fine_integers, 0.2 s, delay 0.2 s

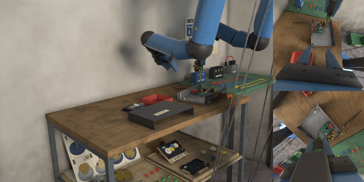R 460 -175 212, 1 1 -100, 90 -44 0, 30. L 490 29 206, 0 -71 -71, -100 0 0, 50. Base. Camera -465 1035 427, 76 -61 -24, -63 -77 -4
46039,-17533,21166,-26560,-16648,-194,2987,49039,2938,20631,17611,-17619,7279,5028,0,0,0

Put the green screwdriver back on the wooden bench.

47348,-11359,20088,-27593,-7958,-1070,30,49066,2947,20612,17609,-17613,7280,5028,2,-6,-3
